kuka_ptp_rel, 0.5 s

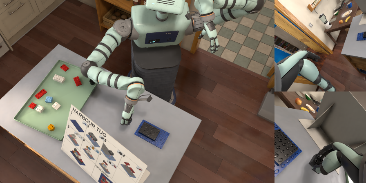R joints 85 60 -51 101 99 -130 132, 613 -242 75, -1 -1 -100, 81 -59 0, 27, tips 13 20 104, 18 59 105, 3 60 105. L joints 157 74 -82 117 165 -141 151, 382 159 334, 0 0 -100, -91 -42 0, 81, tips 13 10 103, 18 -89 104, 3 -90 105. Torso joints 144. Base. Camera 1121 -257 1199, -51 6 -86, 11 99 0

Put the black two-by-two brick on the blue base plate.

R: PTP_REL {A1 9.41, A2 -20.03, A3 -4.49, A4 -22.75, A5 -6.96, A6 1.63, A7 -2.82}
R: GRIP(12.0)
L: PTP_REL {A1 0.07, A2 0.01, A3 -0.02, A4 0.03, A5 0.06, A6 -0.01, A7 0.04}
